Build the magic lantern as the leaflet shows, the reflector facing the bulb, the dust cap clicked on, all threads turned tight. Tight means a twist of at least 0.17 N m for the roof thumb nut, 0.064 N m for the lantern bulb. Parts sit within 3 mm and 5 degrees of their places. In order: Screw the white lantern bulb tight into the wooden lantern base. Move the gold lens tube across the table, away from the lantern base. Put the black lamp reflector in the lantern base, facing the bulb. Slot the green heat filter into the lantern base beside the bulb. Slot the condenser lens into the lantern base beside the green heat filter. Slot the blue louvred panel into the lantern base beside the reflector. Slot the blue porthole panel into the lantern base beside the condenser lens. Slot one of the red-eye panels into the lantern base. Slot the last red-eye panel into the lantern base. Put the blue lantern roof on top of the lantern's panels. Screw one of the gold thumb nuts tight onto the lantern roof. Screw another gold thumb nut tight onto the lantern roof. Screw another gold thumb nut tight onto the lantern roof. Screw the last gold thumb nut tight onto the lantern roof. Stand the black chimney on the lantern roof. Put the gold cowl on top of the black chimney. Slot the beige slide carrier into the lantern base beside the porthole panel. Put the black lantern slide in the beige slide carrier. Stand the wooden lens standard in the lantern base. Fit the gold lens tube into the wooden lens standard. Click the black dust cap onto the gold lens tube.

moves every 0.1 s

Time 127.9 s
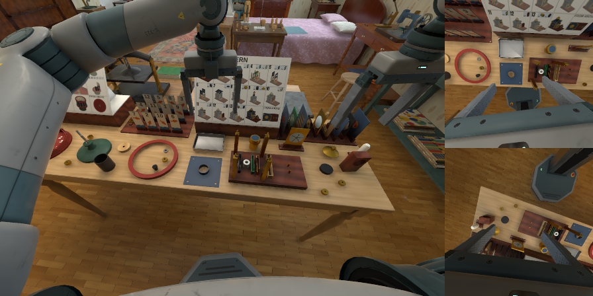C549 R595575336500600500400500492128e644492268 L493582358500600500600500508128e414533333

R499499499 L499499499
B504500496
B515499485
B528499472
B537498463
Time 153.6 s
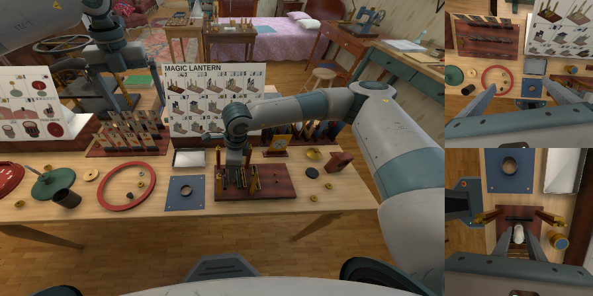C549 R510636333500600500497500600038e594562341 L436578359500600500597500526128e370529308

R500499499501423500500
R501499499500423500500
R501499499500423499500
R501499499500424499500e500491501
R500499499500424499500
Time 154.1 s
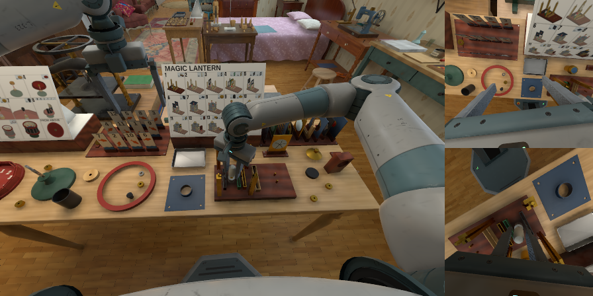C549 R510636333500600500417499556038e593558342 L435578359500600500597500526128e370529308

R500499499500424500500
R500500499500424500500e500491501
R501499499501423500500
R501499499501423500500
R501499499501423500500
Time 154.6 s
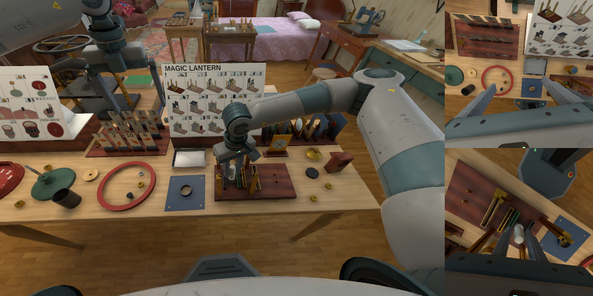C549 R510636333499600500415500448038e593554342 L435578359500600500597500526128e370529308

R500499499500425500500e498491501
R501499499500433499500
R501499499501444499496
R500499499501463500500
R500499499501480500496
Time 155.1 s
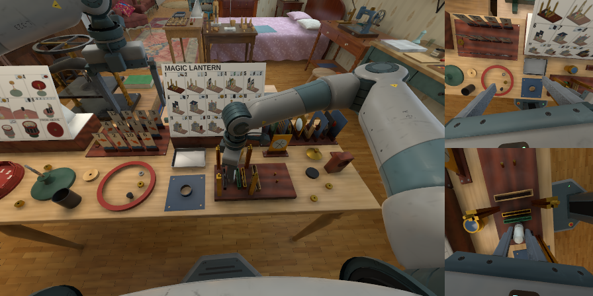C549 R509635333499600500476500403030e592551342 L436578359500600500597500526128e370529308

R501499499500492500500
R501499499500498500496
hold
R500500499500500500496
hold
R500500499500502500496
R500500499500514500500
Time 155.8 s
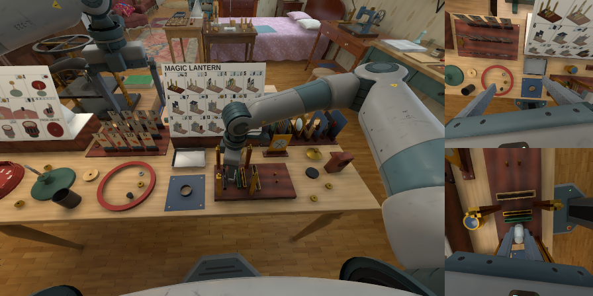C549 R509635333500600500480500402025e592551342 L435578359500600500597500526128e370529308

R500500499500529500500
R500500499500547500500
R500499499500562500500e501506500
R500499499500571501500
R500499499500575501500
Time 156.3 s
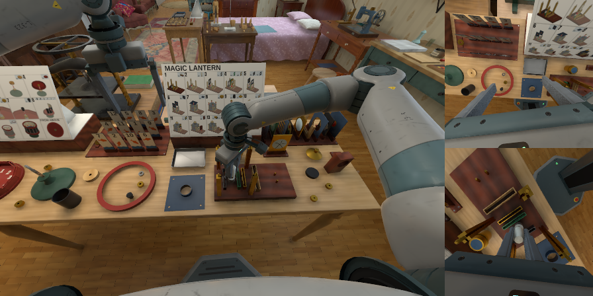C549 R509636333500600500434500425025e592553342 L435578359500600500597500526128e370529308

R500499499500576501500e503509499
R500499499500576501500
R500499499500576501500
R500499499500576501500e502509499
R500499499500576501500
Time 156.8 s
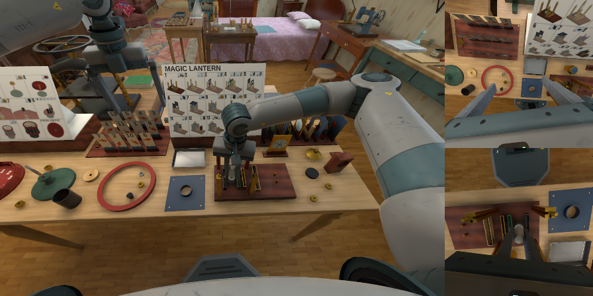C549 R510636333500600501402500517025e593557342 L435579359500600500597500526128e370529308

R500499499500577501500
R500500499500577501500e502508499
R500500499500577501500
R500499499500576501500
R500499499500576501500
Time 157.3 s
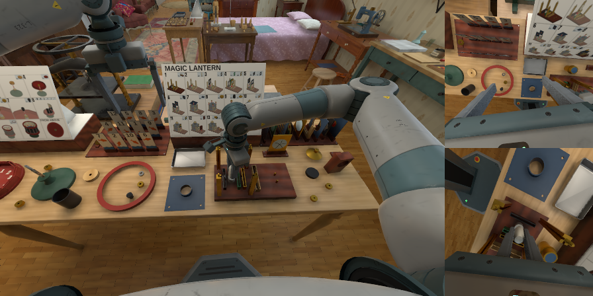C549 R510636333500600500475500597025e593560342 L435578359500600500597500526128e370529308

R500499499500576501500
R500499499500577501500
R500499499501577501500e503511498
R500499499501577501500
R500499499500576501500
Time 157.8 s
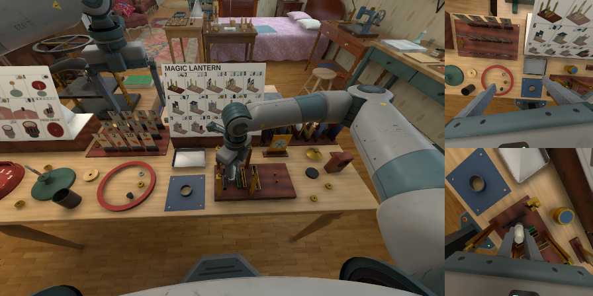C549 R510636333500600500571500570025e594565341 L436578359500600500597500526128e370529308

R500500499500576501500e501510498
R500500499500576501500
R500500499500577501500
R500500499500577501500
R500500499500575501500
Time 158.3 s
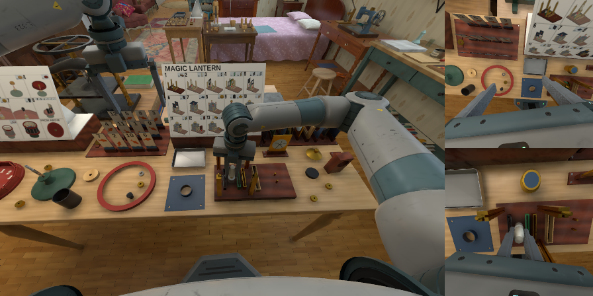C549 R510636333500600500597500474025e594569340 L435578359500600500597500526128e370529308

R500500499500567500500e500509499
R500499499500556500500
R500499499500537500500
hold
R500499499500508501500
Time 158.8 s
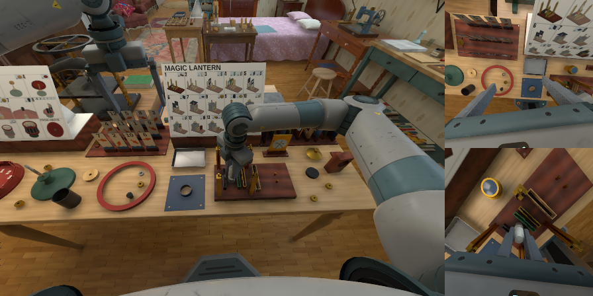C549 R510636333500600500557500418025e594572340 L435578359500600500597500526128e370529308

hold
hold
hold
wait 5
R499499499500500500513
hold
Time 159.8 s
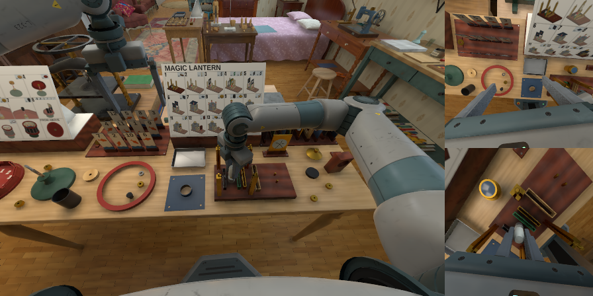C549 R510636333500600500555500417027e594572340 L435578359500600500597500526128e370529308

hold
hold
R501499499500493500500
R501499499500480500500
R501499499501462500500
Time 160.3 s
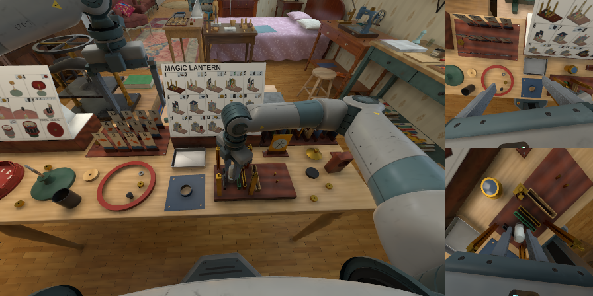C549 R509636333500600500558500419038e594572340 L435578359500600500597500526128e370529308

R501499499501445500500
R501499499501433500500
R500499499500427500500e501487502
R500500499500425500500
R500499499500424500500
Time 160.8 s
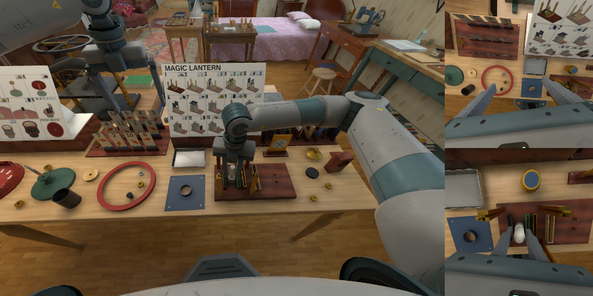C549 R509636333500600500600500494038e594568340 L436578359500600500597500526128e370529308

R501499499500424500500
R501499499500423500500
R501499499501423500500e501490501
R500499499501423500500
R500499499501424500500
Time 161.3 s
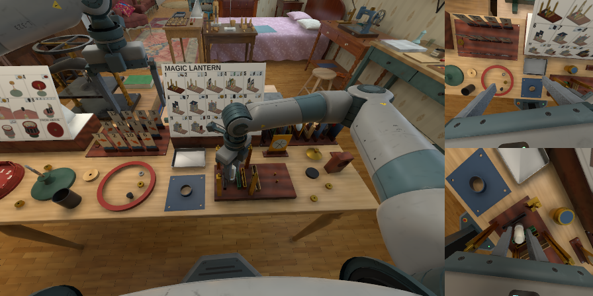C549 R509636333499600501556500583038e594564341 L435578359500600500597500526128e370529308

R500499499500424500500e499489501
R501499499500424499500
R501499499500424500500
R501500499500423500500
R501500499500423500500e499491501
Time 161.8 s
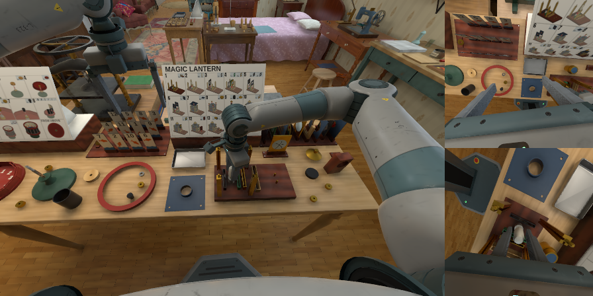C549 R509637333500600500466500594038e594561341 L436579359500600500597500526128e370530308

R500499499501423500500
R500499500501424500500
R500499499501424500500
R500499499501424499500e498489502
R501499499501424499500 Le502498501
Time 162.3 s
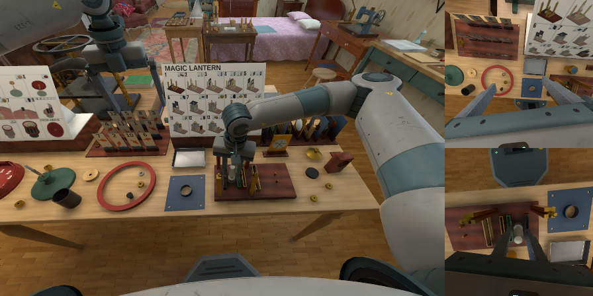C549 R509636333499600500402499518038e593556342 L435578359500600500597500526128e370529308

R501499499500423499500
R501498499500423499500
R501500499500423499500
R501500499501429500500
R500499500500438500500
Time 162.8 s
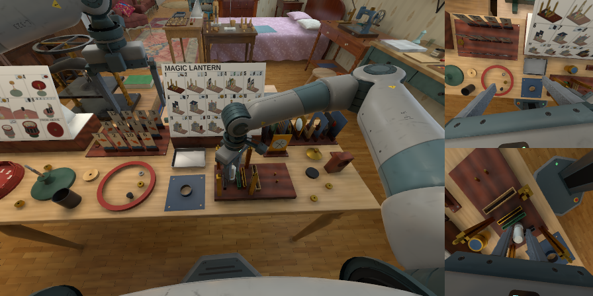C549 R509636333500600500442500418038e592552342 L436578359500600500597500526128e370528308

R500499499500453500500
R500499499500472500500
R501499499
hold
R501499499501499500496
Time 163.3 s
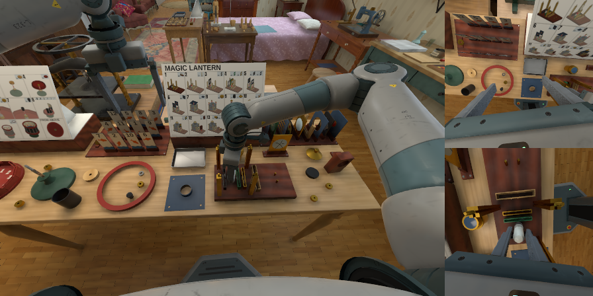C549 R509636333499600500480500402038e592552342 L436578359500600500597500526128e370528307

hold
R500499499500500500496
R501499499500500500500
R501499499500500500496
hold
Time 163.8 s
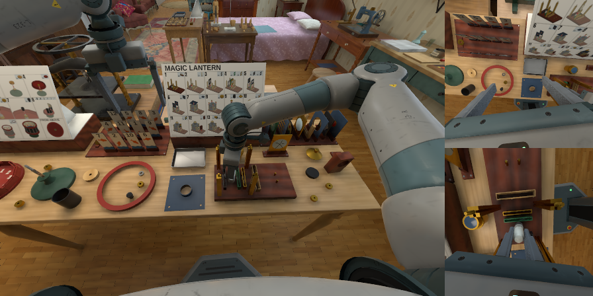C549 R509636333500600500480500402026e592551342 L435578359500600500597500526128e370528307

R501499499500500500496
hold
R500499499500500500496
hold
R500499499500507500500
R500500499500521500500
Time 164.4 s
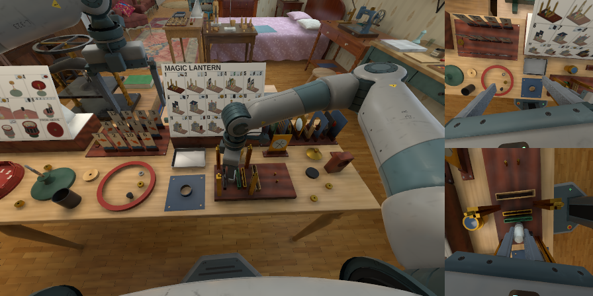C549 R509636333500600500477500403025e592552342 L435578359500600500597500526128e370528307

R500500499500538500500e501502501
R500500499500555501500
R500500499500566501500
R500500498500573501500
R500500498500575501500
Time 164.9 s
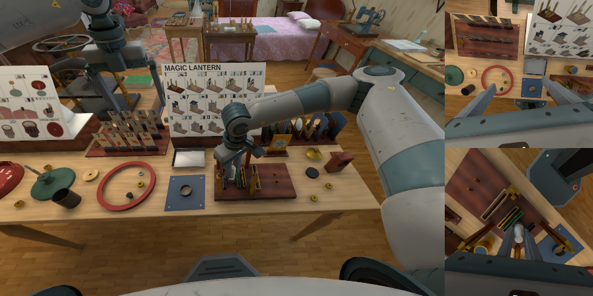C549 R509636333500600501415500448025e592553342 L435578359500600500597500526128e370528307

R500500498500576501500e503510499
R500500498500576501500
R500500498499577501500
R499500498499577501500e502510499
R499500498500577501500
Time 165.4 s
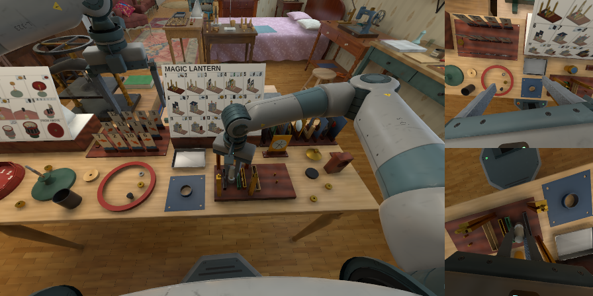C549 R510637333500600501412500547025e593558342 L435579359500600500597500526128e369529307

R499500498500576501500
R499500498500576501500
R498500498500576502500e503512498
R498500498500577502500
R498500499500577502500
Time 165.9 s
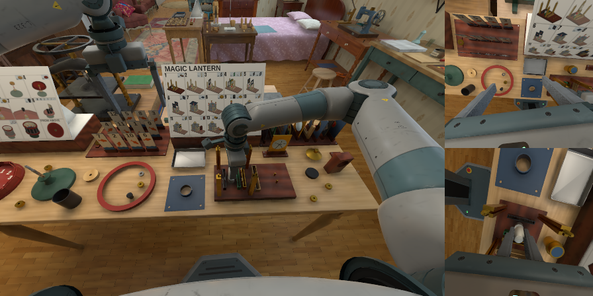C549 R510637333500600500496500600025e593561341 L435578359500600500597500526128e369529307

R498500499500577501500e500510499
R498500499500576501500
R498500499500576501500
R499500499500576501500
R499500500500576501500
